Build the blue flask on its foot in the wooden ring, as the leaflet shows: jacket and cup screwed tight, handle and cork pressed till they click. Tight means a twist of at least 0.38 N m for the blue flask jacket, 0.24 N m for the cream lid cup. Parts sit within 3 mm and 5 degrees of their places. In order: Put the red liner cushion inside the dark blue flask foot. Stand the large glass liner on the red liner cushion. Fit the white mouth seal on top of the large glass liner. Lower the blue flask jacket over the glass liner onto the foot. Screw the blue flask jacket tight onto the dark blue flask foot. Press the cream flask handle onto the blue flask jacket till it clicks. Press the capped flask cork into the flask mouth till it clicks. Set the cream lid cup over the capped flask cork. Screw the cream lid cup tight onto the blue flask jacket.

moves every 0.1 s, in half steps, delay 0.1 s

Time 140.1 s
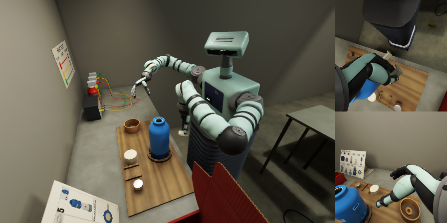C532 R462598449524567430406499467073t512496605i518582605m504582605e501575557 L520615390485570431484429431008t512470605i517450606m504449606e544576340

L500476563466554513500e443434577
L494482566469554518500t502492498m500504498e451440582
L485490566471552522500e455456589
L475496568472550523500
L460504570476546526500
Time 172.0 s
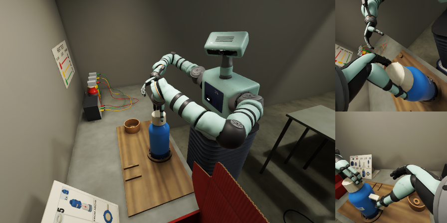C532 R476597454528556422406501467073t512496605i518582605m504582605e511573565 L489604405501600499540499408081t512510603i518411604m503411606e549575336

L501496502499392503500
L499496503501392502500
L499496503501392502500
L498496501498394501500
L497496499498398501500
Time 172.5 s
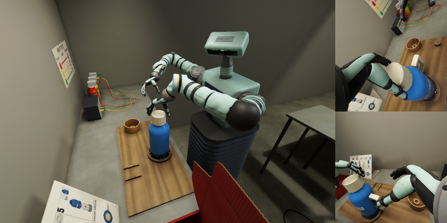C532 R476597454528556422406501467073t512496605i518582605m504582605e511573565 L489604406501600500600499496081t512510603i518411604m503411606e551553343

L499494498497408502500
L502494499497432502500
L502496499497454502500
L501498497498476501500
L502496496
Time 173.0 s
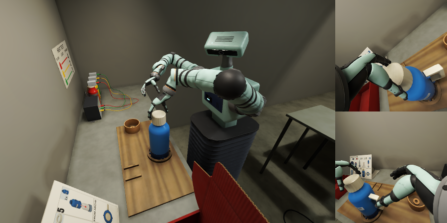C532 R476597454528556422406501467073t512496605i518582605m504582605e511573565 L488603406500600500582500557081t512510603i518411604m503411606e546541357

hold
hold
Lt500496501i500502501m500502500
Lt500494501i500505501m500504500
Lm500504500
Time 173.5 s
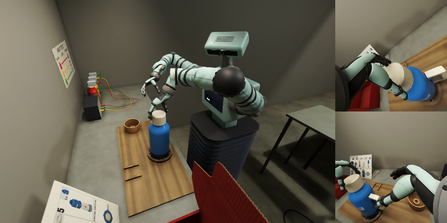C532 R476597454528556422406501467073t512496605i518582605m504582605e511573565 L488603405500600500581500558081t512509604i518412605m503412606e546541357

Li500505501m500504500
Li500505500m500504500
Lt500498500m500504500
Li500503500m500504500
Lt500498500i500498500m500504500
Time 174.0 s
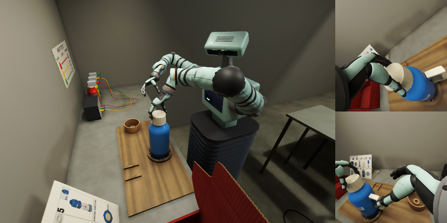C532 R476597454528556422406501467073t512496605i518582605m504582605e511573565 L488603405500600500581500558071t512503605i518420605m503418605e546541357

Lt500498499m500505500
Lt500497500m500499500
Lt500496500m500499500
Lt500493501i500505501m500503500
Lt501476499i500517501m500510499
Lt502460494i499527499m500516498
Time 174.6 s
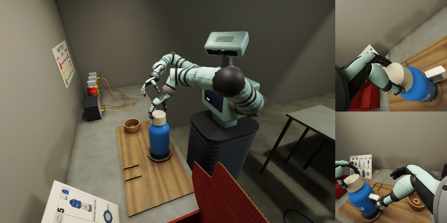C532 R476597454528556422406501467073t512496605i518582605m504582605e511573565 L488603405500600500581500558067t512499605i518420606m503420605e546541357

L502498499500502500500t503456491i499528498m500517498
L502498499500520500500t503456490i499528497m501518498
L504498500500542500500
L506498499500564500500
L506498499502582499500
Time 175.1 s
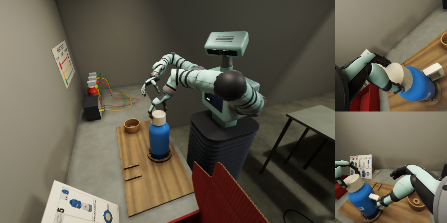C532 R476597454528556422406501467073t512496605i518582605m504582605e511573565 L488603406501600499592500539063t513497605i518422606m503421605e548547349

L505498497502592499500
L505498497502596499500
L506498499502596499500
L506498499502596499500
L503498498502596499500
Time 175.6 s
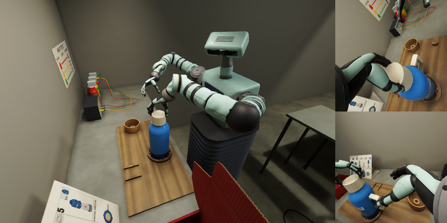C532 R476597454528556422406501467073t512496605i518582605m504582605e511573565 L489603405501600499589499454063t513497605i518422606m503421605e554565335

L503498498502596499500
L503498498502596499500
L503498498502594499500
L503498498502586499500
L504498500499574498500
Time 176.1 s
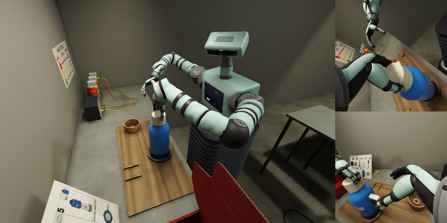C532 R476597453528556422406501467073t512496605i518582605m504582605e511573565 L489604404500600500520500402063t513497605i518422606m503421605e546577338

L503496501499556498500
L503496501500538500500
L504496500500520500500
hold
hold
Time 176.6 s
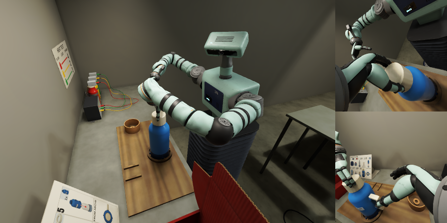C532 R476597454528556422406501467073t512496605i518582605m504582605e511573566 L489604404500600500482500402063t513497605i518422606m503421605e540578343

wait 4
L505496501
hold
hold
L504496500500500500500
hold
Lt500477499i499514501m501509500
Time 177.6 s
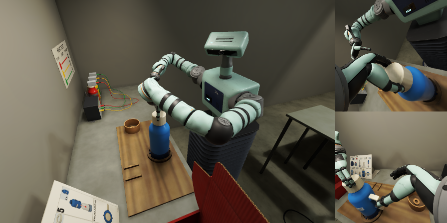C532 R476597454528556422406501467073t512496605i518582605m504582605e511573566 L490604404501600499482499402063t513497605i518422606m503421605e541578343

Lt500501500i500501500m500501500
Li500499500m500499500
Lt500501500i500498500m500498500
Lt500501500i500498500m500498500
Li500497500m500497500
Lt501508499i500493499m500492500
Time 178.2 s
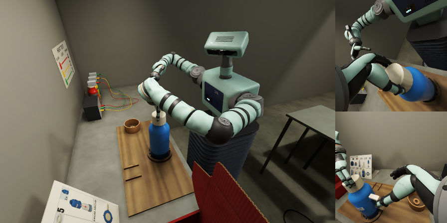C532 R476597454528556422406501467073t512496605i518582605m504582605e511573565 L490604404501600500482500402070t512501605i518419606m503419605e541578343

Lt501511498i500493499
L502498499500486500500t500508498i500495499
L503498501500464500500t500503499m501498500
L503498501498438501500
L503496501499412503500
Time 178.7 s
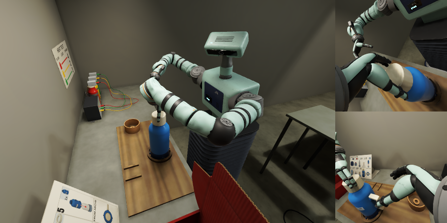C532 R476597454528556422406501467073t512496605i518582605m504582605e511573565 L489604405501600499501499400081t513511603i518411604m503411605e545577339

L504496502501398502500
L502496503501396502500
L500496504501394502500
L499496503501392502500
L499496503499394503500
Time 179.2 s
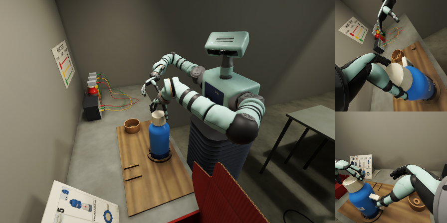C532 R476597453528556422406501467073t512496605i518582605m504582605e511573565 L489604405501600499583499444081t513511603i518411604m504411605e554563336

L498496501498394501500
L498496501498396501500
L497496499498402504500
L499496498498420504500
L501496497497444502500
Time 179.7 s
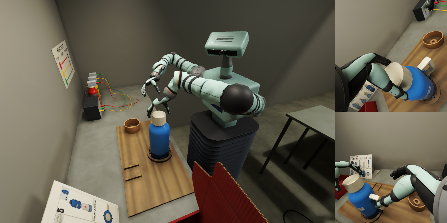C532 R476597454528556422406501467073t512496605i518582605m504582605e511573565 L488604406501600501594499534081t513511603i518411604m504411605e548546351

L501496497497468499500
L503496498498486501500
L503496498498496501500
hold
hold
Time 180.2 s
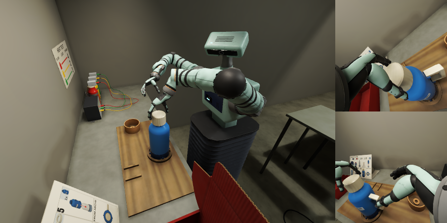C532 R476597454528556422406501467073t512496605i518582605m504582605e511573565 L488604406500600499584500554081t513511603i518411604m504411605e546542356

Lt499490502i500505501m500505500
hold
Lt500491501i500505501m500505500
Lt500495500i500505500m500505500
Lt500497500i500505500m500505500
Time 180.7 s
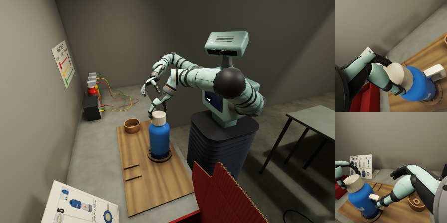C532 R476597454528556422406501467073t512496605i518582605m504582605e511573565 L488604406500600499585500553070t513500605i518418606m504417605e546542356

Lt500496500i500504500m500505500
Lt500499500i500499500m500505500
Lt500492501i500505501m500502500
Lt501475499i499517501m500508500
Lt503459493i499527499m500514499
L503498498500512500500t503455489i499529497m500516498
L503498498500534500500i499529497m500516498
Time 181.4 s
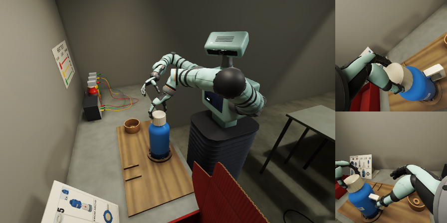C532 R476597454528556422406501467073t512496605i518582605m504582605e511573565 L488604406500600499585500552063t513496605i518422606m503420605e546543355

L505498497502560499500m500517498
L506498499502584499500i499530497
L506498499502600499500
L505498497502604499500
L505498497502604499500
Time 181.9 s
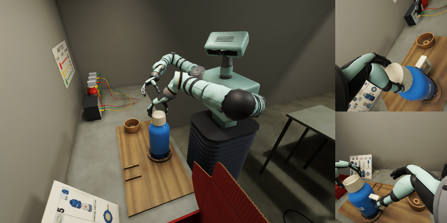C532 R476597453528556422406501467073t512496605i518582605m504582605e511573565 L489604406501600499599499484062t513496605i518422606m502421605e553559338

L505498497502604499500
L505498497502604499500
L503498498502604499500
L503498498502602499500
L503498498502594499500
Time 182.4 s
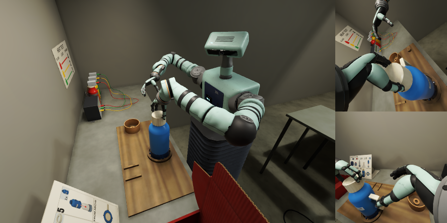C532 R476597453528556422406501467073t512496605i518582605m504582605e511573565 L489604405500600499542499409062t514496605i517422606m502421605e549574336

L503498501501576497500
L503498501501554497500t501457489m502516499
L504498502500532500500
L504496502500514500500
hold
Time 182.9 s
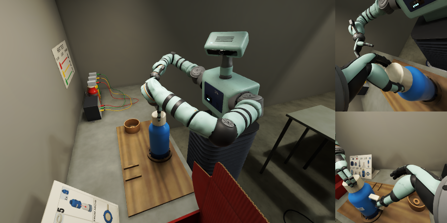C532 R476597454528556422406501467073t512496605i518582605m504582605e511573565 L489604404500600500491500400062t513496605i518422606m503421605e542577342

L503498501
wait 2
Lt501466495i499522499m501513499
Lt500488500i500508501m500504500
Lt500501500i500499500m500499500
Lt500501500
Lt500501500i500498500m500498500
Lt500501500i500497500m500497500
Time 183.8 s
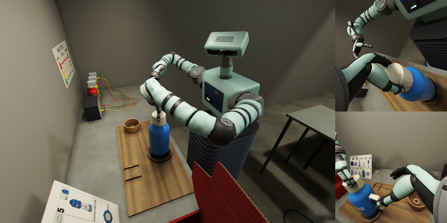C532 R476597454528556422406501467073t512496605i518582605m504582605e511573565 L489604405500600500490500401068t512500605i518420606m503419605e542577342

Lt500505500i500494500m500494500
L503496501500496500500t500512498i500493499m500492500
L503498501500476500500i500494499
L503498501498450501500t501505499
L503496501498424501500
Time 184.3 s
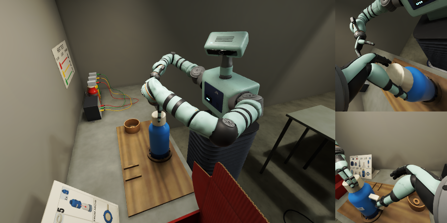C532 R476597454528556422406501467073t512496605i518582605m504582605e511573565 L489604405500600499509499400081t513512603i518413605m503411605e545577339

L503496501500404500500
L504498502501396502500t500499500
L502496503501394502500
L500496504501394502500
L499496503499394503500
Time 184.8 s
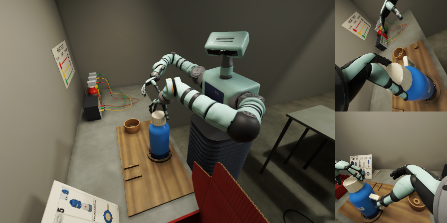C532 R476597453528556422406501467073t512496605i518582605m504582605e511573565 L489604406501600500587499451081t513511603i518413605m503410605e554563336

L498496501498392501500
L497496499499392503500
L497496499498400504500
L499496498497410502500
L499494498498432501500
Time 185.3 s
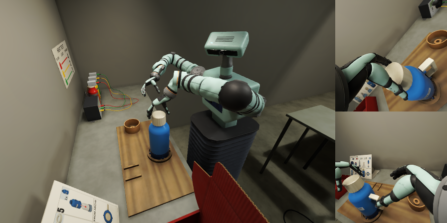C532 R476597454528556422406501467073t512496605i518582605m504582605e511573565 L488604406501600501591499542081t513511603i518413605m503410605e547545352

L502494499498456501500
L503496498497476499500
hold
L502498496498500501500
hold
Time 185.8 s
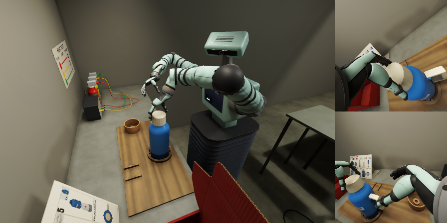C532 R476597454528556422406501467073t512496605i518582605m504582605e511573565 L488604405500600500580500560081t513511603i518413605m503410605e546540359

hold
L503496501t500496502i500502501m500503500
Lt500493502i500505501m500505500
hold
Li500503500m500505500
Lt500497500i500503499m500505500
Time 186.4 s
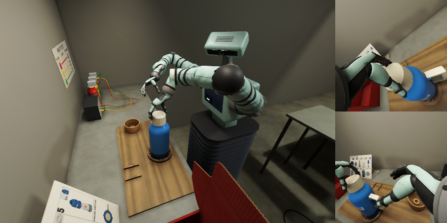C532 R476597454528556422406501467073t512496605i518582605m504582605e511573565 L488604406500600499580500560076t513505605i518418606m504415605e546540359

Lm500505500
Li500504500m500505500
Lt500504499i499500500m500505500
Lt500497501i499506501m500502500
Lt500478502i499517500m500507500
